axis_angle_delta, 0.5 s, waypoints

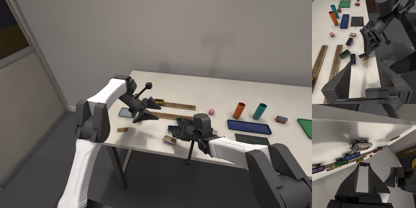R 535 62 80, 61 64 -47, -43 76 49, 26. L 551 160 190, 1 -77 -64, -99 -9 9, 75. Camera 35 23 714, 72 20 -66, 27 -96 0

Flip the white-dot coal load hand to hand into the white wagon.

right position: 0.9 -0.1 -0.4; rotation: -0.68 -0.31 0.66 20.5; gripper: 2.2
left position: 0.0 0.0 0.0; gripper: 7.4
